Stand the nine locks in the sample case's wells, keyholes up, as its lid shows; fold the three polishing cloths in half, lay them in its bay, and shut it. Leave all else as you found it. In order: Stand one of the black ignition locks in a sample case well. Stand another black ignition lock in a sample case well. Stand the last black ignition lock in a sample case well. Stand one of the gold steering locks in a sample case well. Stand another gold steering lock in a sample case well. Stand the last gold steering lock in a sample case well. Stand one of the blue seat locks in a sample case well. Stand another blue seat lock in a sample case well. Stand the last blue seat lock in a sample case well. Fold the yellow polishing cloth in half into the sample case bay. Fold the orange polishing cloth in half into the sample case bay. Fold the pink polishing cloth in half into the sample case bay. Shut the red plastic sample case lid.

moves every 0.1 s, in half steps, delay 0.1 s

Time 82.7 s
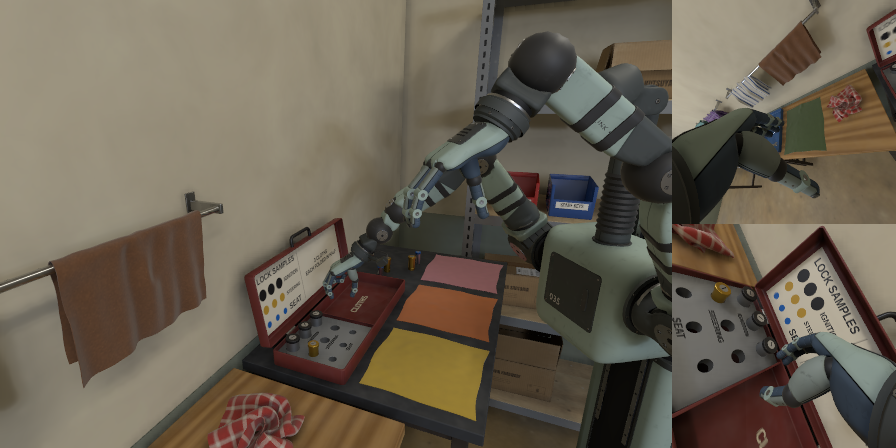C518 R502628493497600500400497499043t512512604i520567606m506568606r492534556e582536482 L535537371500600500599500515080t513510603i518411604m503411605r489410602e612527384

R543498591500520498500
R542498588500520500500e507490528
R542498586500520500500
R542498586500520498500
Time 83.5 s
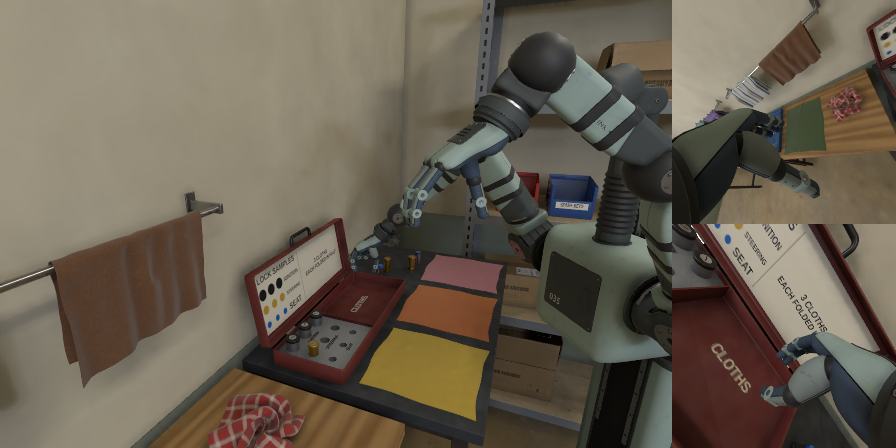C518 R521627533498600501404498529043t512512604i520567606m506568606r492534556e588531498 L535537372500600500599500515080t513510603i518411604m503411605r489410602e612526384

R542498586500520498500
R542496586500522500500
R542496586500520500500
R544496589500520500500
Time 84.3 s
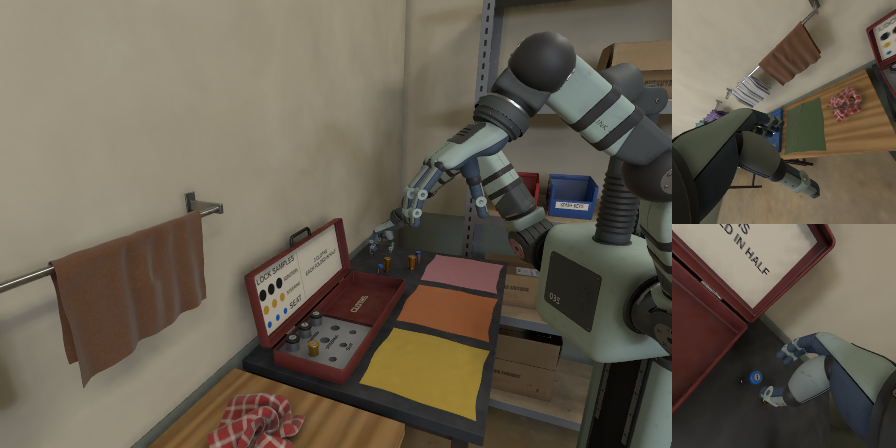C518 R539628572500600500418500557043t512512604i520567606m506568606r492534556e593532517 L535537372500600500599500515080t513510603i518411604m503411605r489410602e612527384

R524508547502512500500
R520520536502506500500
R512526522
R506528511500502500500
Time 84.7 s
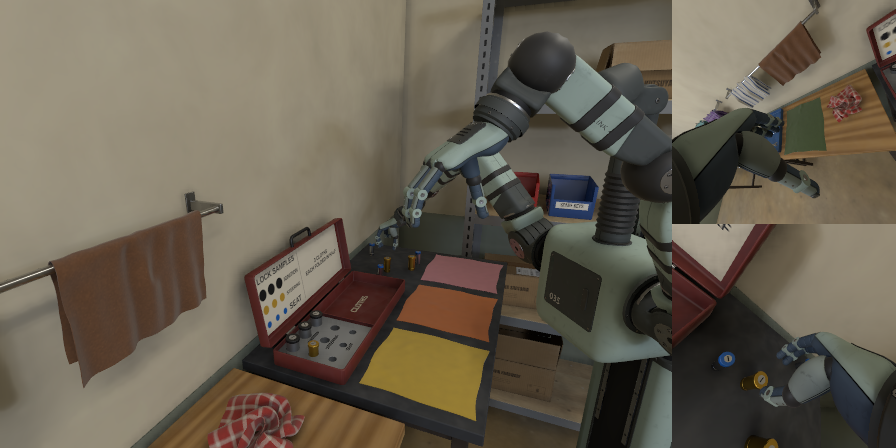C518 R545630583501600500424500565043t512512604i520567606m506568606r492534556e594535524 L535537372500600500599500515080t513510603i518411604m503411605r489410602e612527384

R504522503
R502514498
R503506496
hold
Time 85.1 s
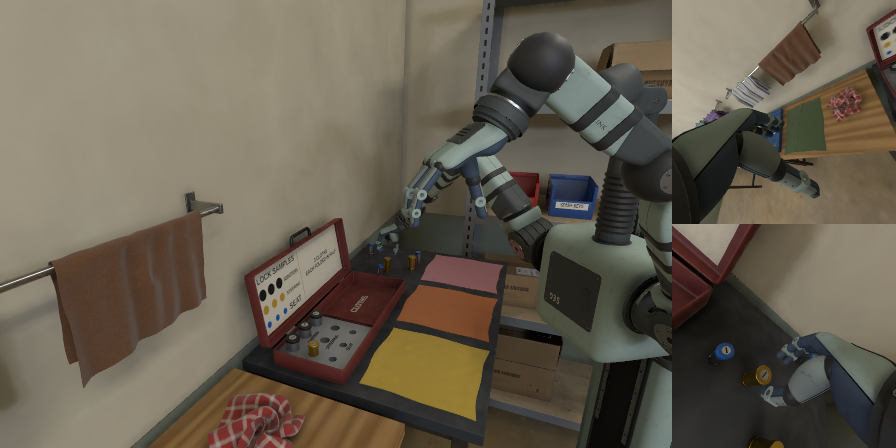C518 R545635585501600500424500565043t512512604i520567606m506568606r492534556e592538527 L534537372500600500599500515080t513510603i518411604m503411605r489410602e612527384

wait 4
R500498498
hold
hold
R502496498
hold
R502498498
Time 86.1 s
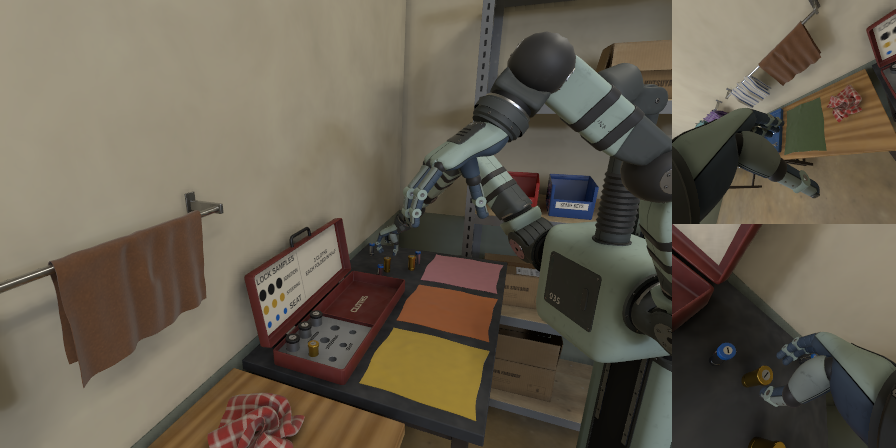C518 R545636585501600500424500565043t512512604i520567606m506568606r492534556e592538527 L535537372500600500599500515080t513510603i518411604m503411605r489410602e612527384

R502502498
R502506498
R502514498
R502522498
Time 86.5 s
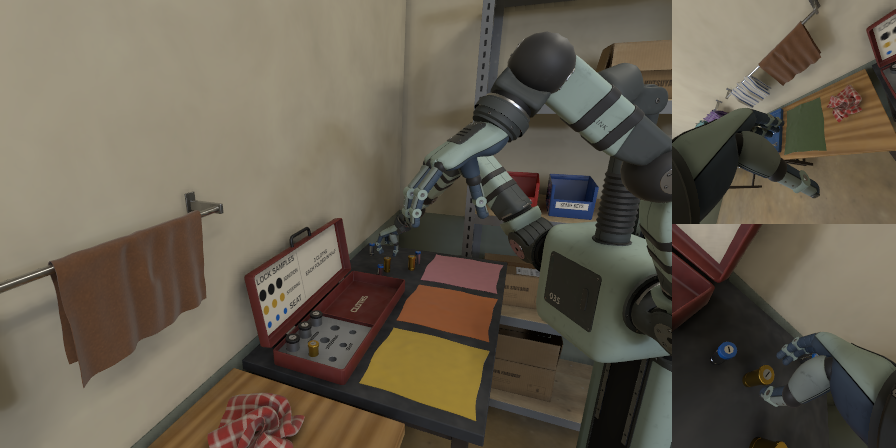C518 R545637585501600500424500565043t512512604i520567606m506568606r492534556e592538527 L535537372500600500599500515080t513510603i518411604m503411605r489410602e612527384

R502524498
R502522498
R502516498
R502510498
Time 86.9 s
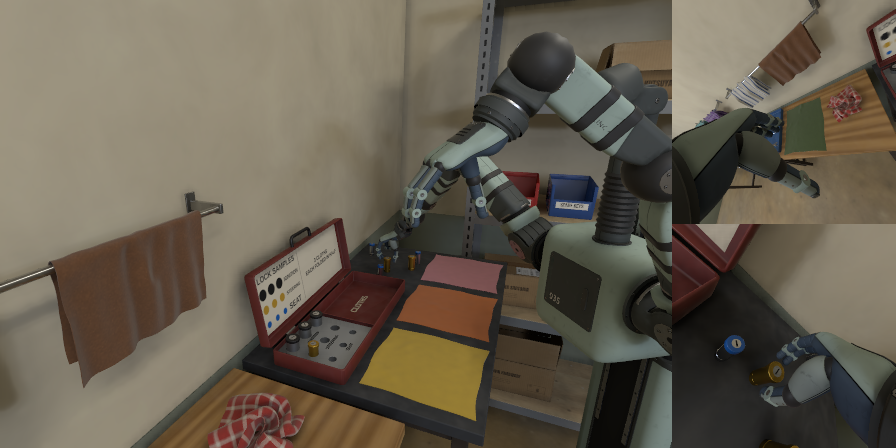C518 R545642585501600500424501565043t512512604i520567606m506568606r492534556e590541530 L535537372500600500599500515080t513510603i518411604m503411605r489410602e612527384

hold
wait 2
Rt501504500i500496500m500496500
Rt501506500i500495500m500494500
Ri500495500
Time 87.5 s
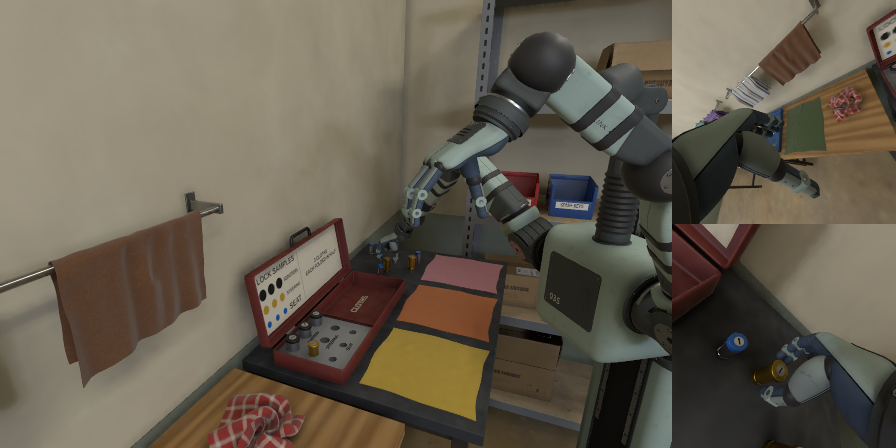C518 R545643585501600500424500565042t512512604i520567606m506567606r492534556e589542530 L535537372500600500599500515080t513510603i518411604m503411605r489410602e612527384

Rt500505500i500494500m500494500
Rt500504500i500494500m500494500
Rt500504500i500494500m500494500
Rt500504500i500494500m500494500
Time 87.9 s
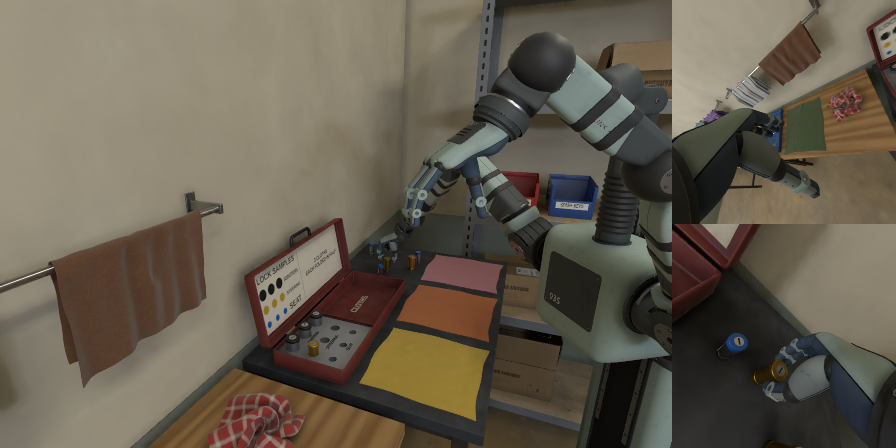C518 R545643585501600500424500565028t513518605i520559606m506559606r492534556e589542530 L535537372500600500599500515080t513510603i518411604m503411605r489410602e612527384

Rt500504500i500494500m500494500
Rt500504500i500494500m500494500
Rt500501499i500498499m500498499
Rt500506498i499496498m500498498r500500499
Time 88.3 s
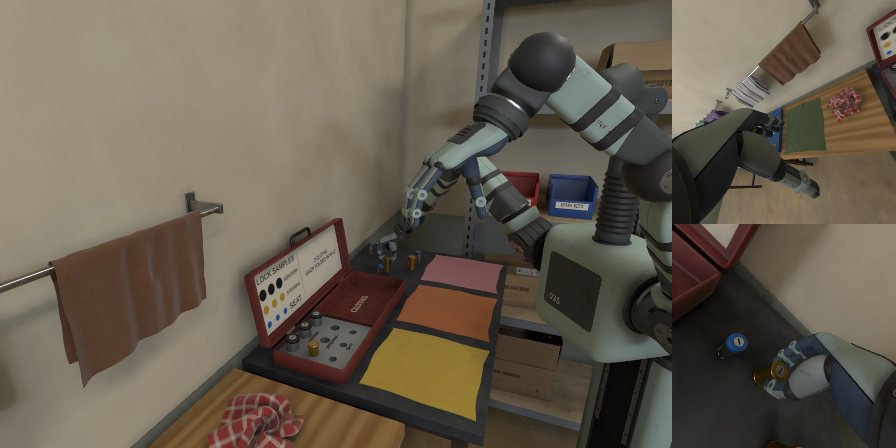C518 R545643585501600500424500565020t513521605i520554606m506553606r492534556e589542530 L535537372500600500599500515080t513510603i518411604m503411605r489410602e612527384

Rt501511497i499495498m499496498r500500497
Rt501515496i499493498m499494497
Rt501513497
Rr500500498
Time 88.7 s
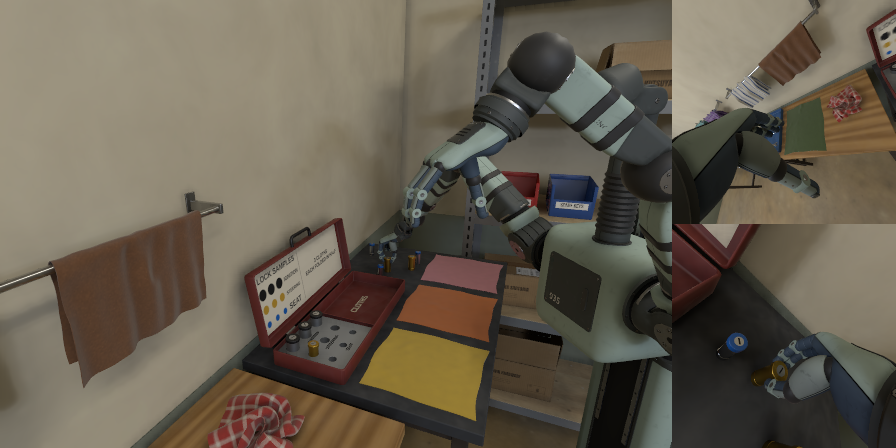C518 R545644585501600500424500565018t513523604i520554605m505552605r492534553e589542530 L535537372500600500599500515080t513510603i518411604m503411605r489410602e612527384

Rm500495498r500500498
Rr500500498
Rr500500498
hold
R502494498i499492498r500500498
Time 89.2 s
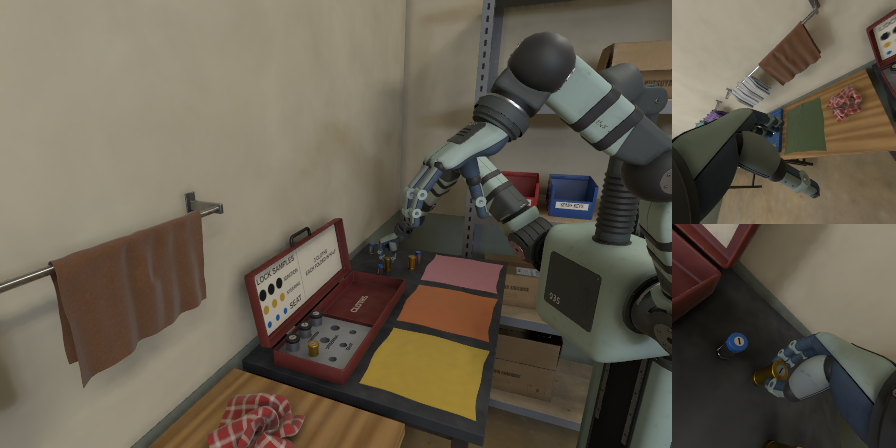C518 R545643585501600500424500565017t513523604i520554605m505552605r492534550e589542530 L535537372500600500599500515080t513510603i518411604m503411605r489410602e612527384

R502486498
R502472498
R502460498r500501498
R504446499
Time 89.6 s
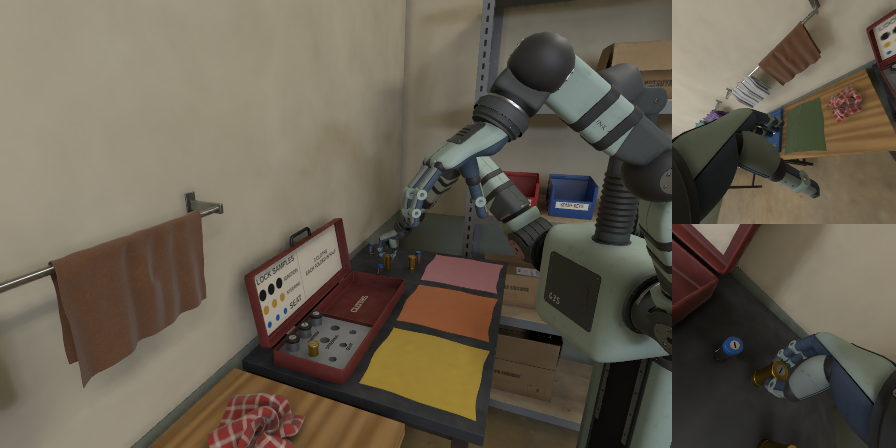C518 R545640585501600500424500565017t513523604i521553606m505552605r492534549e590541529 L534537372500600500599500515080t513510603i518411604m503411605r489410602e612527384

R502432498
R496432485500496500500
R486444463500490500500e498478453
R476462441500486500500e484486442
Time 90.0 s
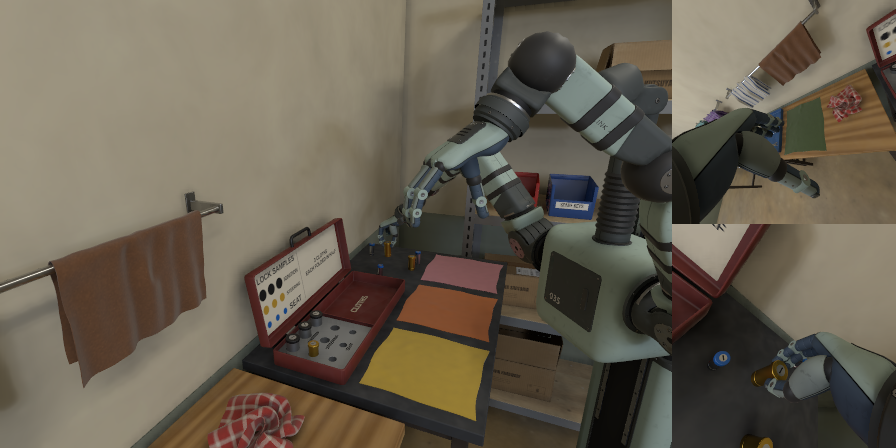C518 R544626583500600500423500564017t513523604i521553606m505552605r492535547e594534523 L535537372500600500599500515080t513510603i518411604m503411605r489410602e612526384

R467484421500482500500e483490448
R462494412500478500500
R462496412500476502500
R462496412500478502500
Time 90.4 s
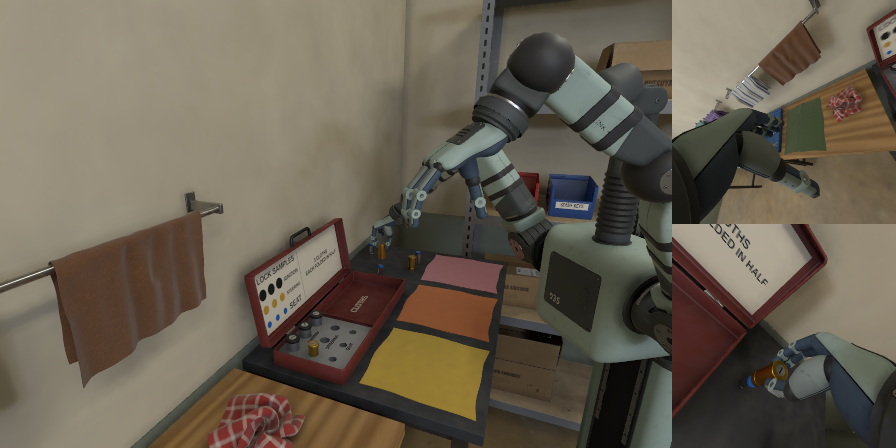C518 R536623566500600500414500552017t513523604i521553606m505552605r492535547e592531512 L534537372500600500599500515080t513510603i518411604m503411605r489410602e612527384

R462496412500478502500
R461496410500478502500
R463496410500478500500
R462496412500478500500
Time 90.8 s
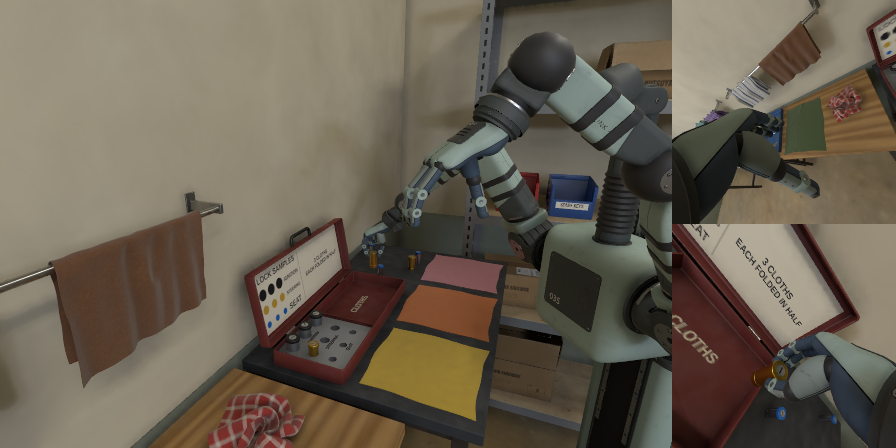C518 R527623546499600500407499536017t513523604i521553606m505552605r492535547e590530502 L535537372500600500599500515080t513510603i518411604m503411605r489410602e612526384

R462496412500478502500
R462496412500478502500
R462496412500478502500
R462496414500478502500
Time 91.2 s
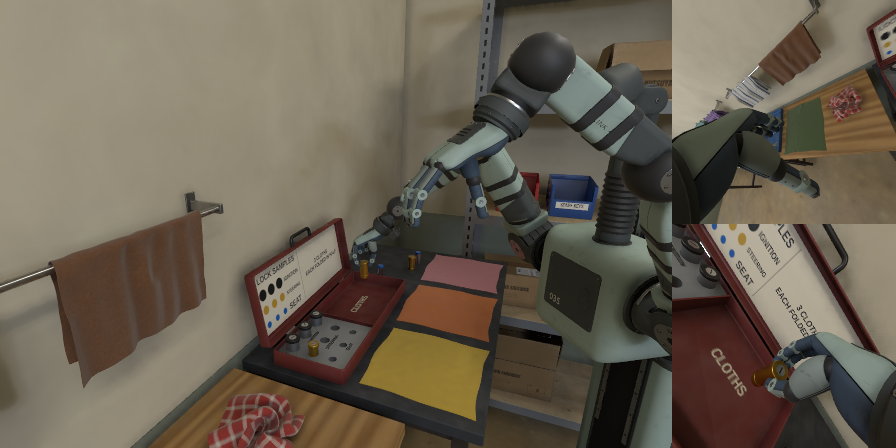C518 R518622527498600500402498520017t513523604i521553606m505552605r492535547e589530494 L535537372500600500599500515080t513510603i518411604m503411605r489410602e612526384

R462496414498478502500
R462494412498476502500
R462496412500476500500
R462496414500478500500
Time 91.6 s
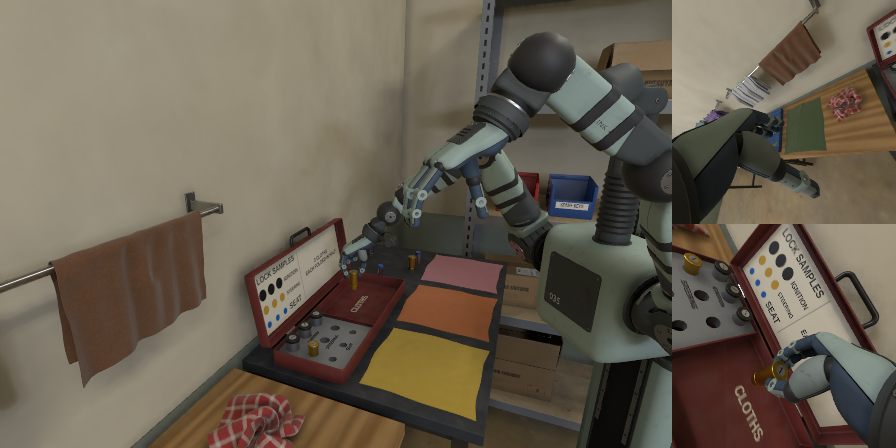C518 R509622507498600499400498502017t513523604i521553606m505552605r492535547e587532487 L535537372500600500599500515080t513510603i518411604m503411605r489410602e612526384

R462496414500480502500
R462496414500478502500
R462496414500478502500
R466496417500480502500t502512497i498492497m500496499r500501500
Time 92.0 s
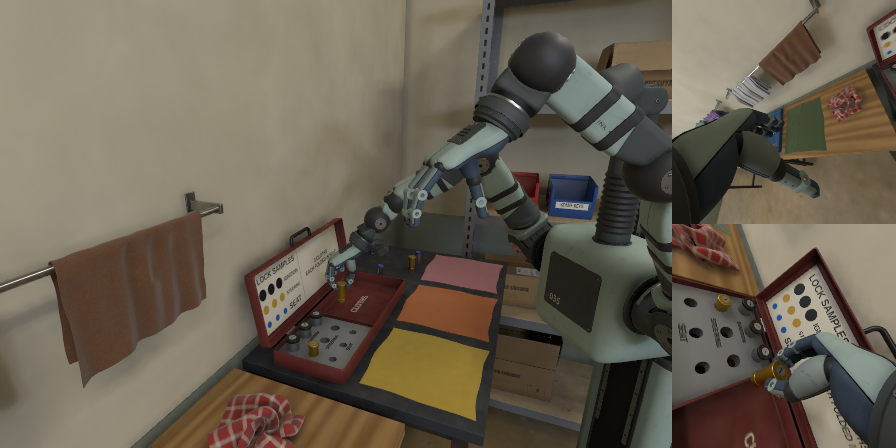C518 R500621488497600499401497486017t513523604i521553606m505552605r492535547e583535481 L535537371500600500599500515080t513510603i518411604m503411605r489410602e612526384

R467496423500480502500
R471498432500480502500
R475502443500482502500
R483512458500488502500
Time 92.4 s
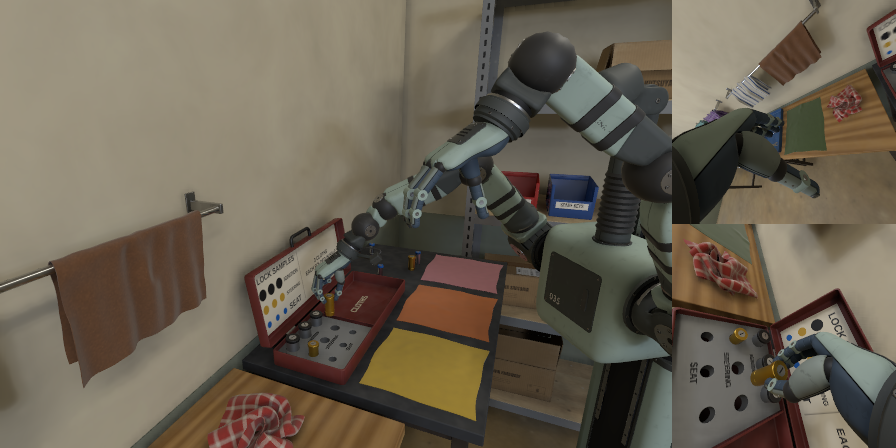C518 R492621472497600499404496471017t513523604i520553605m505552605r492536547e579540477 L535537371500600500599500515080t513510603i518411604m503411605r489410602e612526384

R489528472
R494538485
R499538496
R502532500
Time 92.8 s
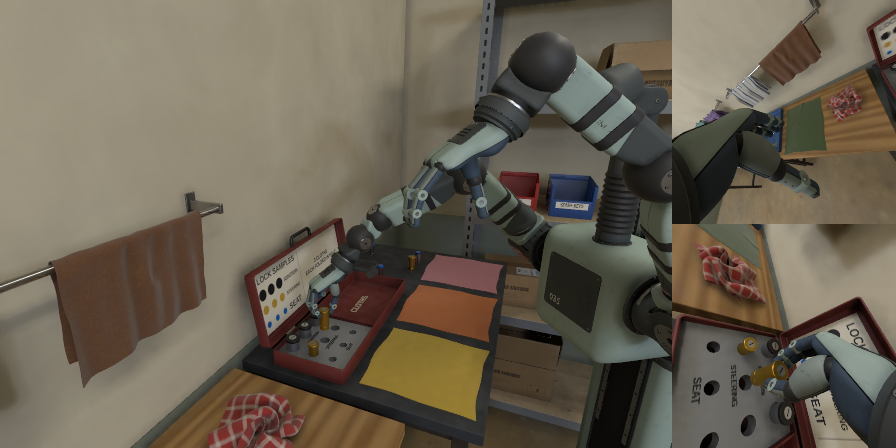C518 R489628466496600499406496468017t513523604i520553605m505552605r492536547e575545475 L535537371500600500599500515080t513510603i518411604m503411605r489410602e612526384

R504528501
R502520500
R502512500
R502506500
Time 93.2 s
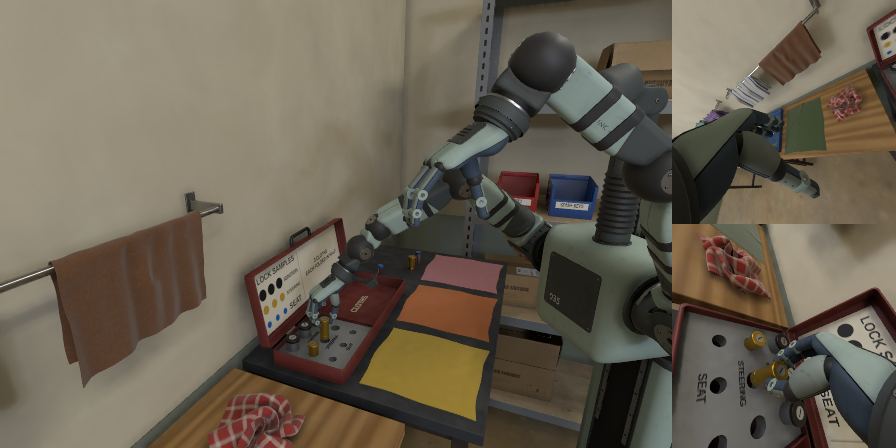C518 R489634467496600499406496468017t513523604i520553605m505552605r492536547e573548475 L535537371500600500599500515080t513510603i518411604m503411605r489410602e612526384

hold
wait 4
R504498503
hold
hold
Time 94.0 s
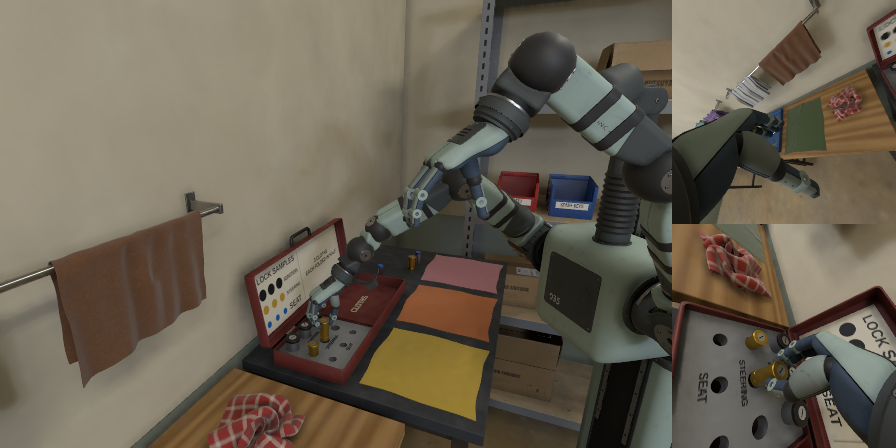C518 R489635467496600499406496468017t513523604i520553605m505552605r492536547e572548475 L535537371500600500599500515080t513510603i518411604m503411605r489410602e612526384

hold
R502498500502500500500
R502500500504500501500
R502502498
R504502499
